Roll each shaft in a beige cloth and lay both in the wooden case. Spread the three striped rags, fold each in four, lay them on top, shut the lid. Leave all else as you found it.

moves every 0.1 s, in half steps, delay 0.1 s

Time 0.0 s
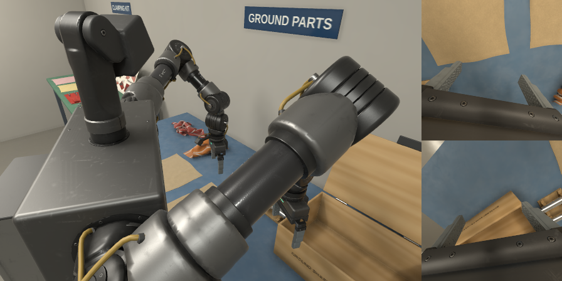C529 R553646381500600500477500597110e547531336 L506664487500600500477500597110e467550506

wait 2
L498498502
L495496505
L492496509
L492494513500498498500
L489492514e479492502
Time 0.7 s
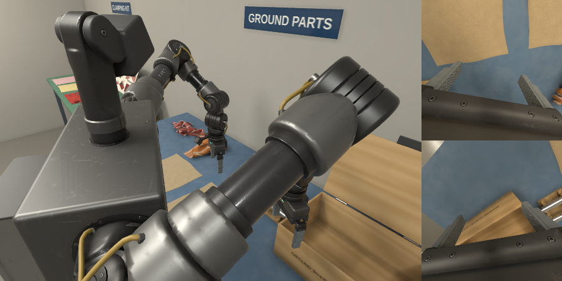C529 R553646381500600500477500597110e547531336 L506663488500600500477500597110e466550506

L485490516502498498500
L483490517502498498500
L480490519500496498500e462496505
L476490520e460496505
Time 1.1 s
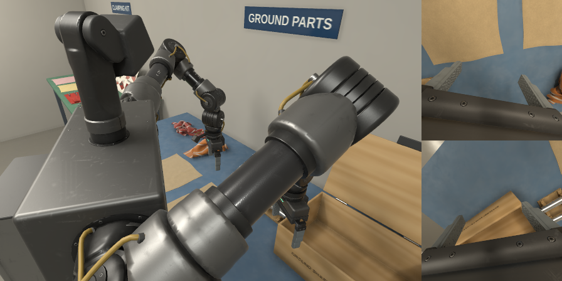C529 R553646381500600500477500597110e547531336 L503661491501600501476500597110e461549507

L474492520500496498500e459498505
L473494515498498498500e457504504
L473496514496498497500e455508504
L472498509496498497500
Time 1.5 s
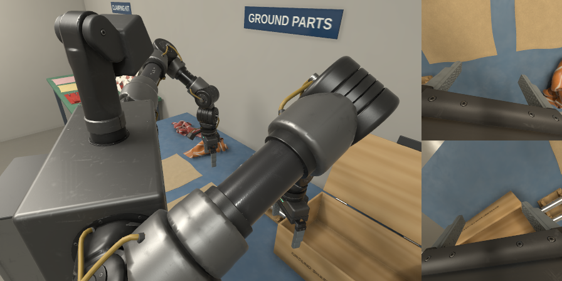C529 R553646381500600500477500597110e547531336 L498660495503600500473501596110e452549508

L473502503496498497500
L474504497494500497500
L475508491491500496500e446528505
L478512484489502494500e449536503
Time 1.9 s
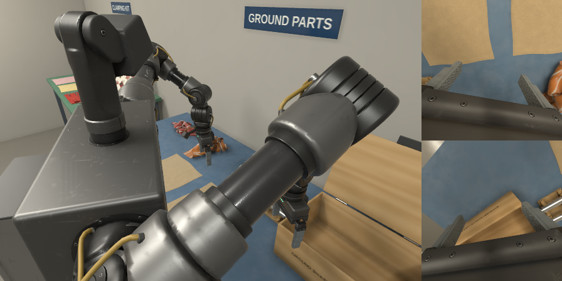C529 R553646381500600500477500597110e547531336 L493660496505600497473504596110e443552509

L486518477489504494500e455542504
L491520470489506494500e465544504
L497520461487508494500e471550503
L504522454485512493500e475554504
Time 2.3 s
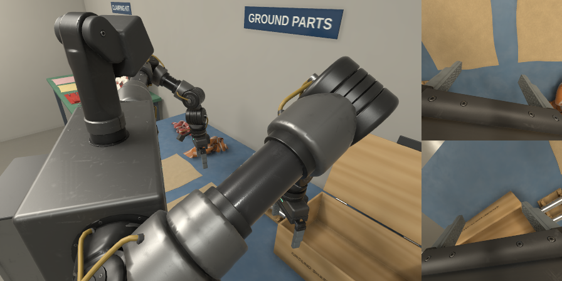C529 R553646381500600500477500597110e547531336 L490663492509599489475513596110e433559509

L511522447483516491500e484560501
L518522442483518491500e493562503
L524520435485520491500e502562502
L529516430486522489500e514562502
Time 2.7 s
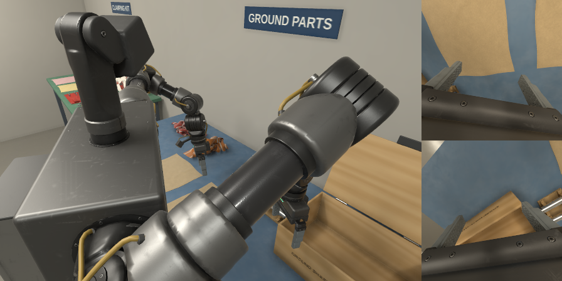C529 R553646381500600500477500597110e547531336 L492667482513596477486525596110e430571510

L533514427486526489500e522558502
L542506426486530487500e535554500
L544504425488534488500e547550500
L544500425490536488500e553544499
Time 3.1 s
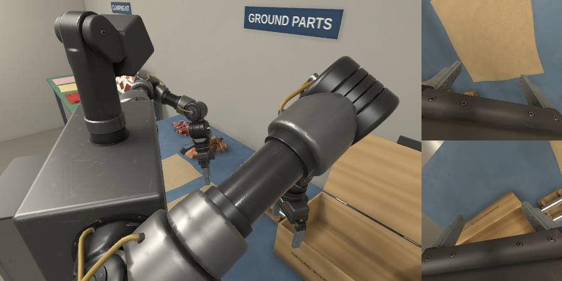C529 R553646381500600500477500597110e547531336 L498670468515593465505534594110e434582510

L543494430492536488500e561532499
L543490432494536489500e565526497
L542486436498538487500e572516497
L537482442500540488500e574506495
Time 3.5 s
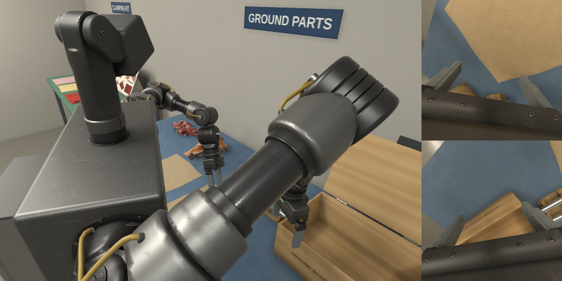C529 R553646381500600500477500597110e547531336 L507670454512589457531538587110e445590510

L535480449502542488500e574496495
L532478459504540489500e572488493
L530478467508540489500e575478491
L527476474512538490500e571472490
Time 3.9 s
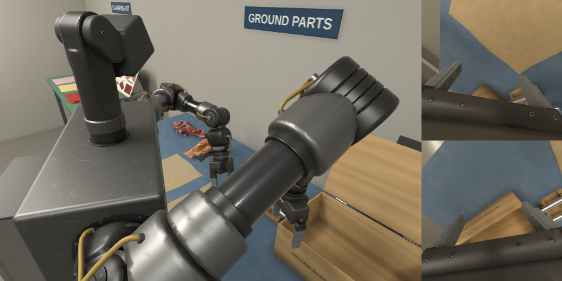C529 R553646381500600500477500597110e547531336 L514666443507589455556534575110e460590509

L526474480514538492500e571464488
L522474490514536492500e565454487
L521472498516534493500e559450486
L517474505518530493500e555448486
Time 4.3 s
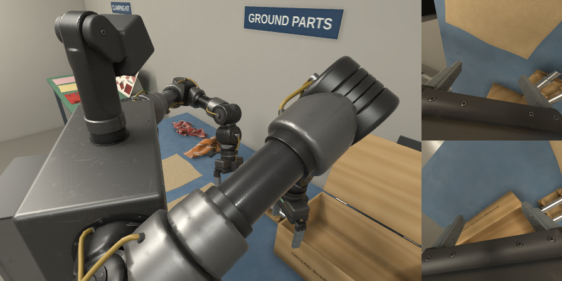C529 R553646381500600500477500597110e547531336 L519661440502592461576524560110e474583506

L517472509517528495500e548446484
L516472515519528495500e543442485
L515472519519526495500e538442482
L513472521519522495500e532442481
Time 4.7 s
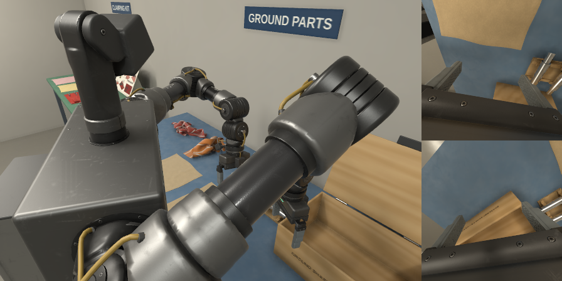C529 R553646381500600500477500597110e547531336 L522656441499596473588514546110e483572503

L512470524519520495500e526442482
L510474526519518497500e521448483
L510474526516516499500e517448485
L508474524514512499500e515456482
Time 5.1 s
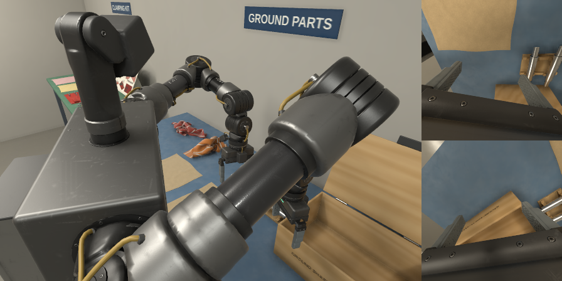C529 R553646381500600500477500597110e547531336 L525650446499599485594506533110e488561500

L508476522514510499500e510458488
L506480521513510498500e508466487
L505482519511508498500e506470487
L503486515508506499500e506476489
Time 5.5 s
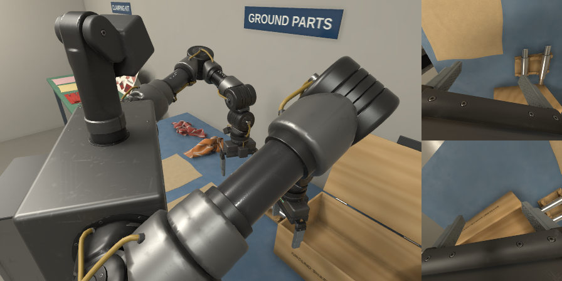C529 R553646381500600500477500597110e547531336 L526646451499600495596502526110e491552497

L502488511506504499500e503482492
L501492506
hold
L500498502502500500500
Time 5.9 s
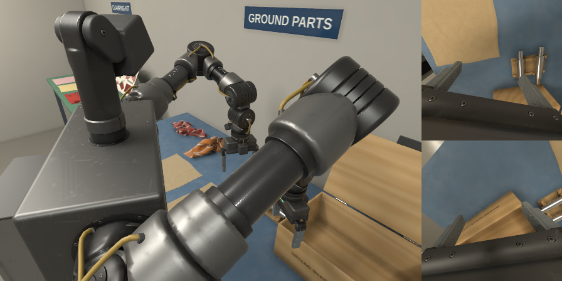C529 R553646381500600500477500597110e547531336 L527643453500600499597500523110e491549496

hold
L500500500
hold
hold
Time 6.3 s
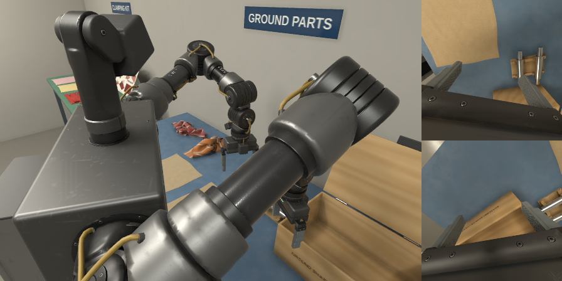C529 R553646381500600500477500597110e547531336 L527643453500600500597500523110e491548496

B500500502
B500500507
B500500514
B500500520
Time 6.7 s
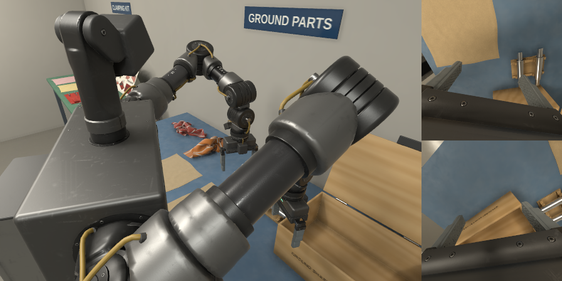C529 R553646382500600500476500597110e547531336 L526643454500600500597500524110e490548496

B500500525
L498500502 B500500531
B500500537
B500500542
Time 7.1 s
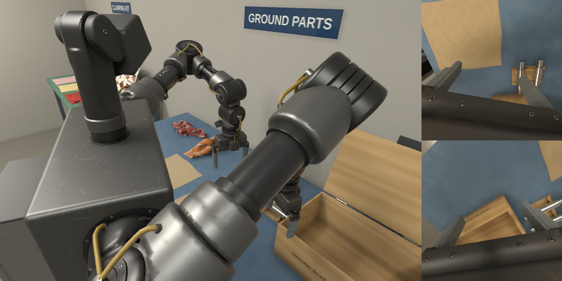C529 R550646390500600500469500595110e548531343 L517643460500600500595500532110e480549499

B500500548
R498500502 B500500552
B500500557
L498500502 B500500562
